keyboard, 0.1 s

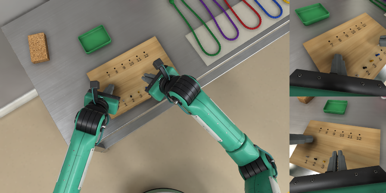R -4 941 286, -55 73 41, 60 0 80, 3. L -134 972 256, 19 70 69, 97 0 -26, 0. Camera 1003, -1 97 22, 100 1 0

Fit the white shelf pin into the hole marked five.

R> d8 f4 s3 x3
